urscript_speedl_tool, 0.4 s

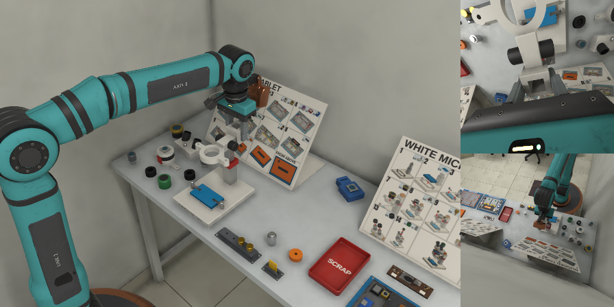R -1 704 985, 1 100 0, -73 1 69, 44. Base. Camera 934, -2 62 78, 100 3 0

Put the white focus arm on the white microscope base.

speedl(in_tool([0.007, 0.045, 0.058, 0.01, 0.00, 0.02]), a=5)
rq_move(177)
set_base([0.000, 0.000, 0.000])
